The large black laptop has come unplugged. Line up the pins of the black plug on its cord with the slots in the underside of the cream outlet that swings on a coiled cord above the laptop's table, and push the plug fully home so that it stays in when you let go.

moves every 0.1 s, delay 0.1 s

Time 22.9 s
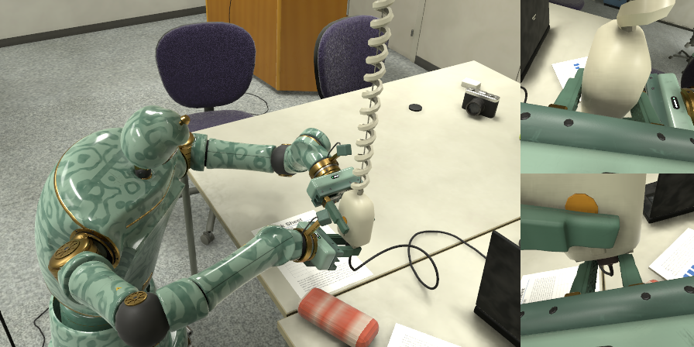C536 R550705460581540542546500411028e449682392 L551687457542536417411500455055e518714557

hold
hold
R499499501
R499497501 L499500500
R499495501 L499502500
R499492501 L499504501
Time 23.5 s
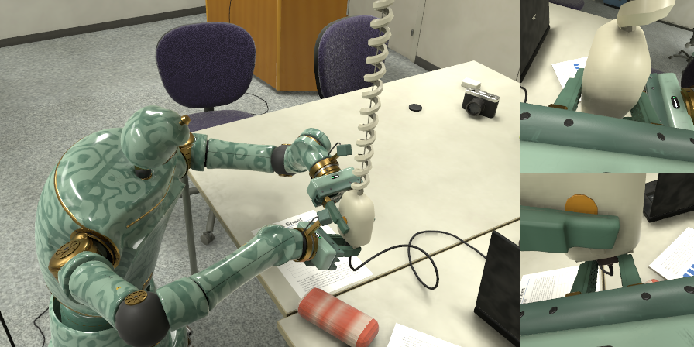C536 R550705460581541542546500411027e449682393 L551687457542536417411500455055e518714557

R499490501 L499507500
R499488500 L499509500
R499489500
L499510500
R499488499
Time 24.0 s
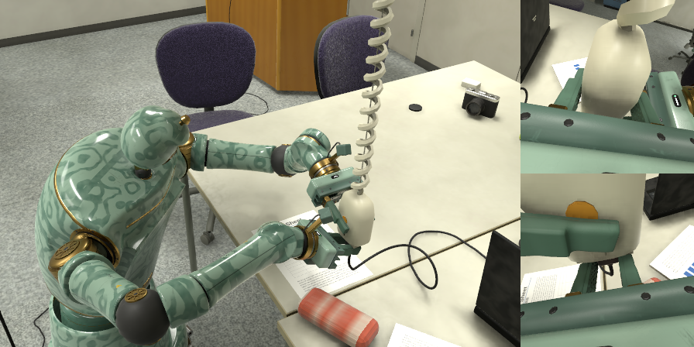C536 R550704460580543542546501411027e449681393 L551687457542535416411500455055e518714557

hold
L499511499
L499510499
R500490499 L499509500
R500492499 L499507500
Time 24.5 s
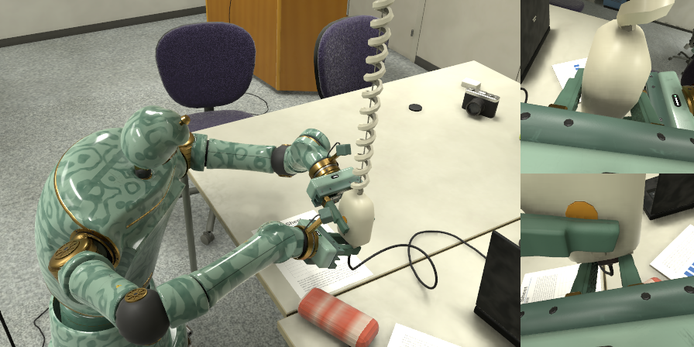C536 R550704460580543542546501411027e449681393 L551687457542535416411500455055e518714557

R499495499 L499504499
R499498499 L498501499
R499500500 L498500500
R499502501 L498499500
hold
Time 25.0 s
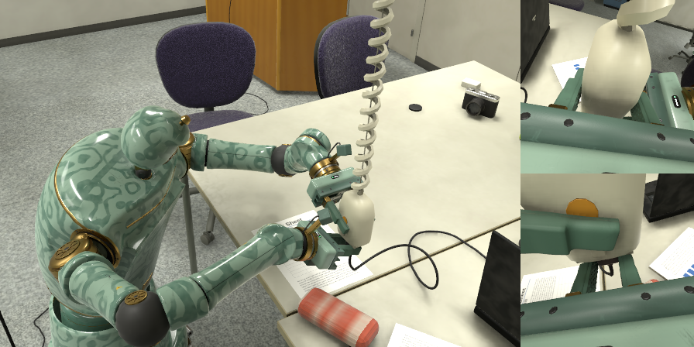C536 R550704460581541542546500411027e449682393 L551687457542535417411500455055e518714557

L499498500
hold
hold
R499501500
R499499500499500500523
hold
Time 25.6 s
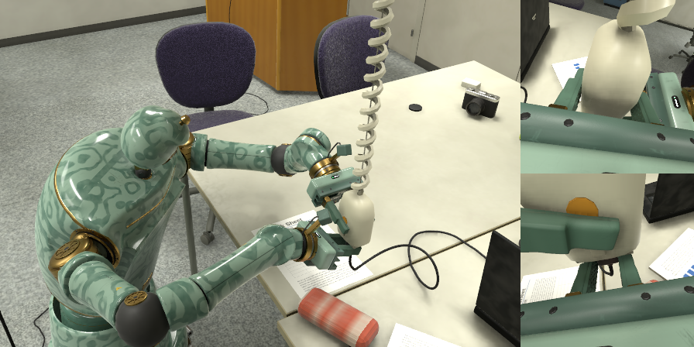C536 R550704460581540542546500411027e449682392 L551687457542536417411500455055e518714557

hold
hold
R498499500
R495500499
R491500497
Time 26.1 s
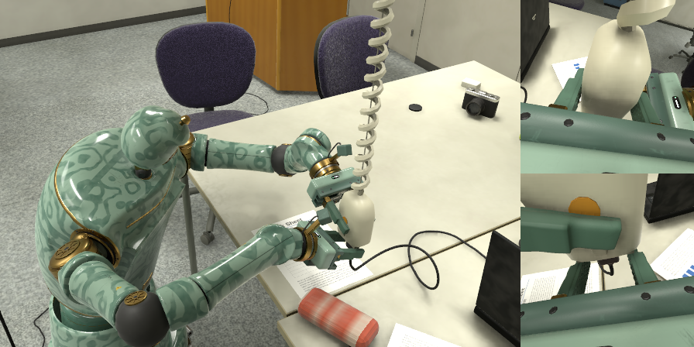C536 R550704460581540542546500411050e448682392 L551687457542536417411500455055e518714557

R484500493
R477501489
R472502486
R470502485501500501500 L498498501500500500535
R472501486
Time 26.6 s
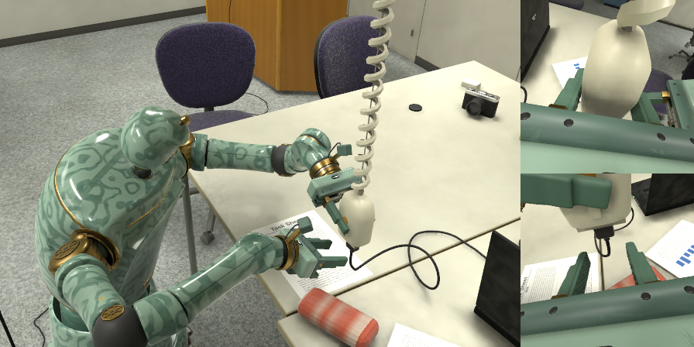C536 R539705454582540542546500411050e440683386 L551687457542536417411500455055e518714557

R476501489
R482502492e483501493
R489501495e490500496
R494499499e495500498 L498499503
R498499500e499499500 L496496508
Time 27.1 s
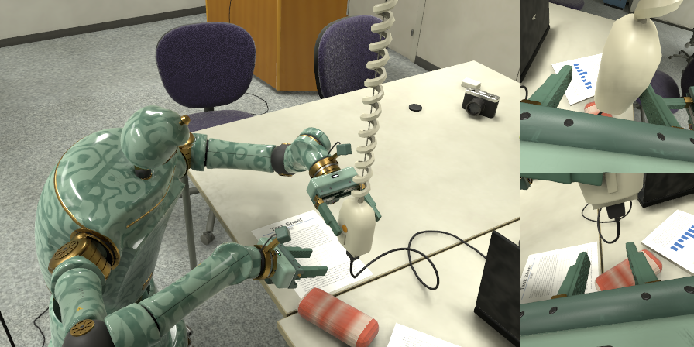C536 R529706449581541542546500411050e429685380 L551686457542536417411500455090e518713557

L493493514
L489491519
L487490524
L486488526
L487488524
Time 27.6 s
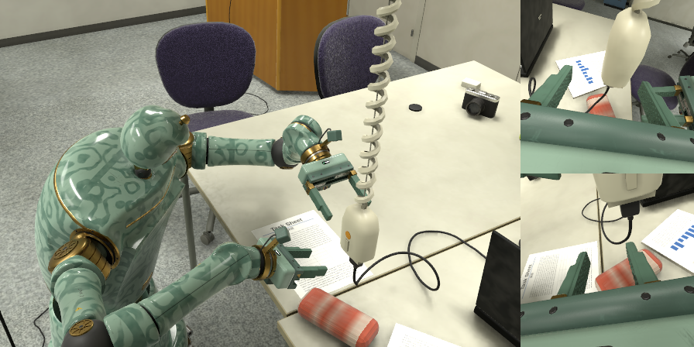C536 R529706449581541542546500411050e429685380 L546682467542536417411500455090e518712564

L489489521
L492492515
L494495510
hold
hold
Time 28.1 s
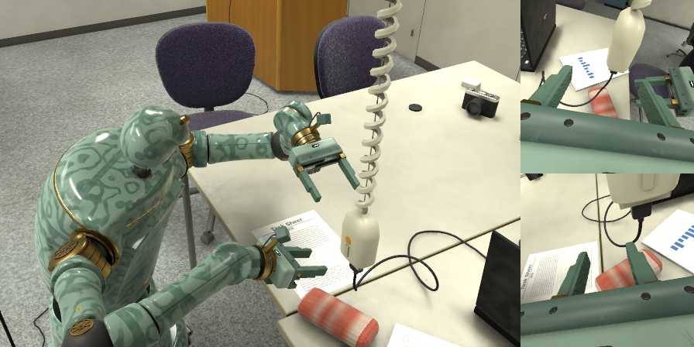C536 R529706449581541542546500411050e429685380 L542678475542536417411500455090e518710572

hold
hold
R499499500
hold
hold
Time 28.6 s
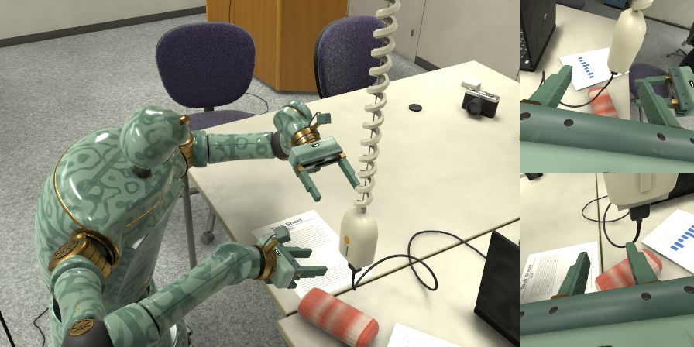C536 R529706449581541542546500411050e429685380 L542678475542536417411500455090e518710572

hold
hold
hold
hold
hold
